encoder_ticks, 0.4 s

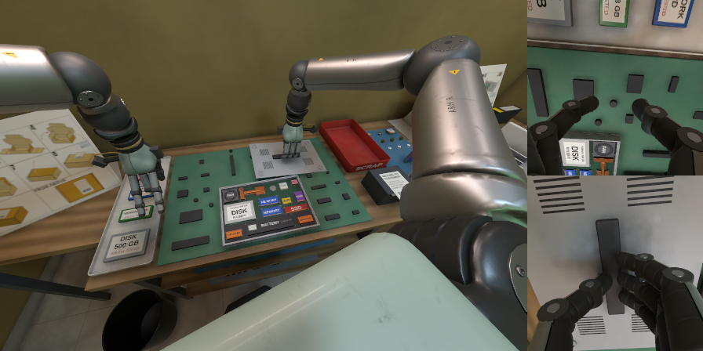R joints 114 48 -126 88 -69 18 -36, 577 -353 45, 2 6 -100, -97 25 0, 4, tips 0 -12 146, 23 10 146, 0 10 147, -23 10 147. L joints 126 20 -124 99 -64 30 -27, 542 114 133, 0 0 -100, 98 -22 0, 34, tips 0 27 145, 23 -102 130, 0 -25 147, -23 -101 131. Torso joints 627. Base. Head -25 50. Camera 125 -33 549, 58 -27 -77, -42 -91 0
3342,2589,614,3053,1261,2255,1634,4,0,-12,146,23,10,146,0,10,147,-23,10,147,3481,2272,634,3173,1316,2385,1741,34,0,27,145,23,-102,130,0,-25,147,-23,-101,131,627,0,0,2048,1765,2616

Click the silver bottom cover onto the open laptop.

3346,2591,616,3058,1257,2254,1636,0,0,1,140,23,5,144,0,3,145,-23,3,144,3481,2273,635,3175,1316,2385,1742,22,0,20,145,23,-103,128,0,-17,147,-23,-103,129,627,0,0,2048,1766,2616
